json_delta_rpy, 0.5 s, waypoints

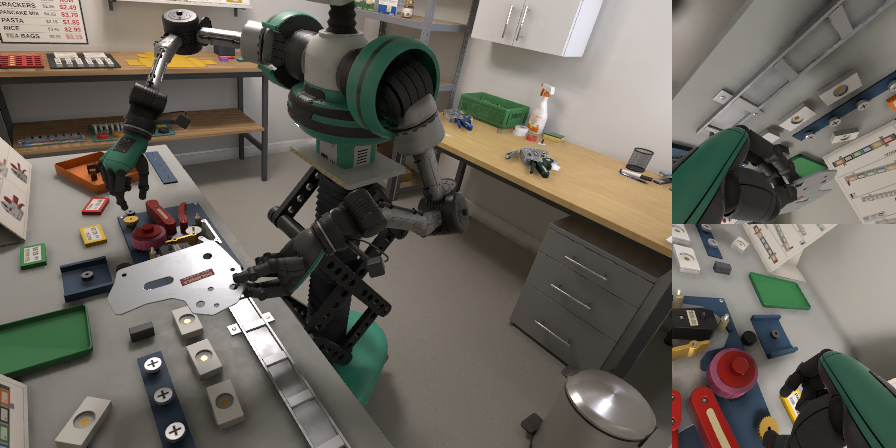R 495 -76 77, 0 1 -100, 81 59 0, 24, tips 15 20 124, 15 74 126, 7 43 74, -10 41 66, -22 40 59. L 431 349 127, 98 -16 9, -6 18 98, 0, tips 15 -42 124, 25 -52 124, 6 -53 125, -10 -43 56, -22 -42 51. Base. Camera 632 815 537, -54 -67 -51, -81 58 10

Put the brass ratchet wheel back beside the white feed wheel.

{"right": {"position": {"x": 8.7, "y": -15.0, "z": -20.3}, "rotation": {"roll": 0.1, "pitch": 0.1, "yaw": 6.7}, "thumb": {"thumb_x": 0.1, "thumb_y": -0.2, "thumb_z": 0.0}, "middle": {"middle_x": -0.1, "middle_y": -0.8, "middle_z": -0.8}, "ring": {"ring_x": 0.0, "ring_y": -0.1, "ring_z": -0.4}, "little": {"little_x": 0.6, "little_y": 0.1, "little_z": -0.5}}, "left": {"position": {"x": 0.1, "y": 0.4, "z": -0.1}, "rotation": {"roll": -0.1, "pitch": -0.1, "yaw": 0.0}, "thumb": {"thumb_x": 8.6, "thumb_y": -44.0, "thumb_z": -29.0}, "index": {"index_x": -5.6, "index_y": 17.0, "index_z": -9.0}, "middle": {"middle_x": -1.1, "middle_y": 22.2, "middle_z": -14.1}, "ring": {"ring_x": -0.1, "ring_y": -0.2, "ring_z": -0.2}, "little": {"little_x": 0.3, "little_y": 0.0, "little_z": 0.0}}, "base": {"forward": 0.0, "left": -0.1, "turn_left": 0.0}}
